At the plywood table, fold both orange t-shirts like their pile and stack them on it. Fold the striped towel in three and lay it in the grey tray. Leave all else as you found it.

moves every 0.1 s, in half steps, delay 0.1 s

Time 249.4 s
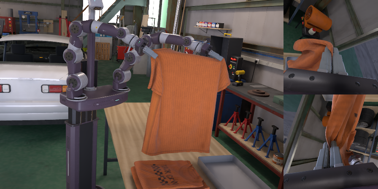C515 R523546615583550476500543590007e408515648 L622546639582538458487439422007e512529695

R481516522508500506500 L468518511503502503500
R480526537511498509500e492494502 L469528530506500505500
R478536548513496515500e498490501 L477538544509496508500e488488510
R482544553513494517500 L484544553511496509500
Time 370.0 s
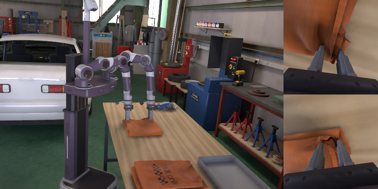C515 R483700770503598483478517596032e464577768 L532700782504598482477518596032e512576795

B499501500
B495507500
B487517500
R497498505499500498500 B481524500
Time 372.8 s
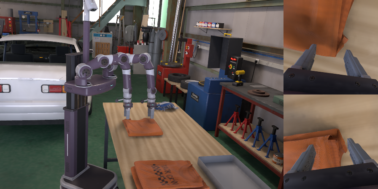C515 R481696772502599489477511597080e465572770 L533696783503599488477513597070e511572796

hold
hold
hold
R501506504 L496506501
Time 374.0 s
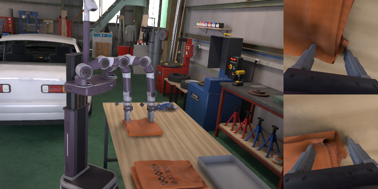C515 R482703773503599489477512597080e466578771 L533703783503599488477513597070e512579796

R498500499
R498502499 L496502499
R498504499
R498504499 L498502499
R498502499 L498502499
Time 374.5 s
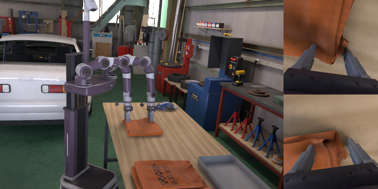C515 R482704773503599489477512597080e466579771 L533704783503599488477513597070e512579796

R498502499 L498504499
R498502499
R498502499500500500495 L498502499500500500496
R499502496
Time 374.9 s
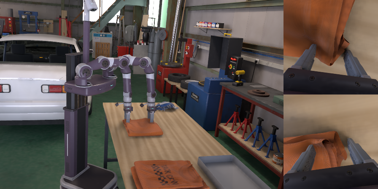C515 R482704773503599489477512597079e466579771 L533705783503599487477513597070e512580796

R498502494500500500495 L497500497498500501495
R498500492499500498500 L498500494
R498502494498500499495 L498502494498500499496
R498502492 L498502494
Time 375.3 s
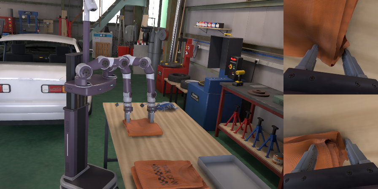C515 R483705772503599488477513597065e466580771 L533705782503599486477514596057e512581796

R500502492498500499495 L498502494498500499495
R500502492 L498502494
R500502494498500499494 L498502494498500501495
R500502492 L500502492496500499500
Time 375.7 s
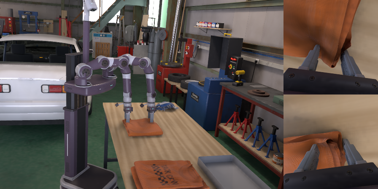C515 R483705771504599486477514596055e466580771 L533705782504599484478516596049e512581796

R500502492496500499494 L500502492496500499495
R502502491496500499500 L500502492496500499500
R502502491496500499494 L500500494496500499496
R500502494495500497500 L500502492495500497500
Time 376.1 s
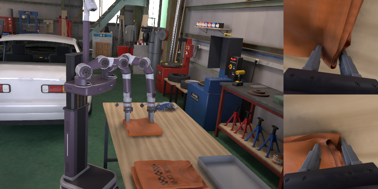C515 R483705769504599484477517596045e466580771 L534705780504598481478519596041e511581797

R500502494495500497495 L500502494495500497495
R500502492496500499500 L500502492494500500500
R500504492494500500494 L500500494496500499495
R500502494493500498500 L502500491
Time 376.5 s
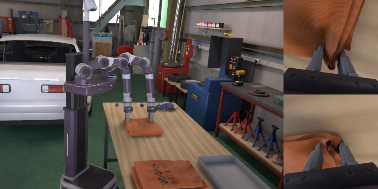C515 R483705768505598480477521595036e465581771 L534705779505597478478523595032e510582798

R500502492495500497494 L500500494498500499495
R500502492 L498500494
R500500492498500499493 L498502494500500500495
R500500492 L498502494
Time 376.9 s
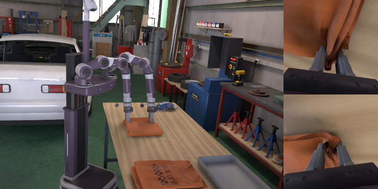C515 R484704767506597477478524594027e465581772 L534705778506597476478525594025e510582798

R498502494500500500494 L498500494502500499494
R498502492 L498500494
R498502492500500500493 L498502494500500500493
R500502492 L498502494
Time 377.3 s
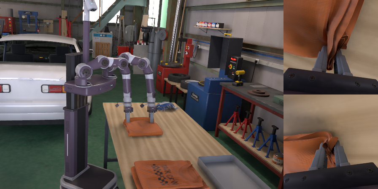C515 R484704766506597476478525594019e465581771 L534704777506597476478524595018e510582797

R500502492500500500492 L498502494500500500492
R498502492 L498502494
R498502492501500502493 L498502492
R499502490 L498502492
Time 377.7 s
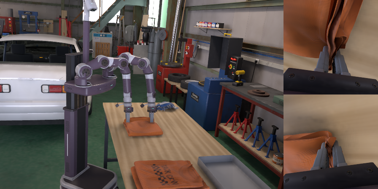C515 R484704765506597476478525594014e465581771 L535704776506597476478525594015e510582797

R497502490 L498502494502500501494
R496502493500500500500 L498502494
R496504495500500500495 L497504497500500500500
L498502499
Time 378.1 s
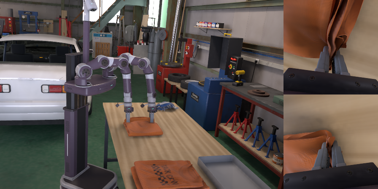C515 R485703764506597476478524594012e466580770 L535704775505597477478524595013e510582795

L498502499500498500494
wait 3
L498504499500500500495
hold
hold
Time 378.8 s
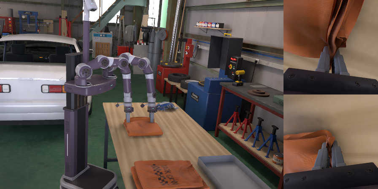C515 R485703764506597476478524594012e466580770 L535704775506597476477525594012e510582796

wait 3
R496502495 L498502499502500499500
R497488488504500501500 L496488495506502500500
R497474484509500504500 L497472490509502502500
R500458479511500503492 L498456486511500503492
R502444477511500503500 L501442481511500503500
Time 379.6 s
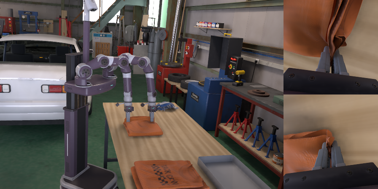C515 R485701763505598480477521595011e466577767 L535701774505598479478521595010e510578793

R500440477509500504500 L500438479511500503500
R500440479509500504500 L500438479511500503500
R501438481509500504500 L501438481511500503500
R502438479509500504500 L503438480511500503500
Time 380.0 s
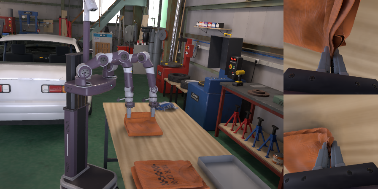C515 R486690758503599487477513596010e466564759 L536690771503599487478514597010e507567789

R500440479507500502500 L502438479509500504500
R503438480506500500500 L502436477507500502500
R501438481504500501500 L500436477504500501500
R499438482503500503500 L502438477504500501500
